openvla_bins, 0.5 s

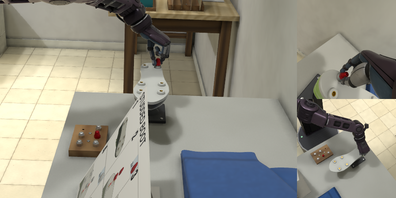R 29 -113 1481, -4 90 43, 100 3 2, 1, tips 7 29 105, 20 48 106, 6 37 59, -8 35 53, -18 34 47. Base. Camera 1499, 4 -90 -43

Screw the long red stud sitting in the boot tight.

128 128 128 128 128 128 2 129 130 126 127 128 127 128 128 128 128 128 128 128 128 128 128 128 128
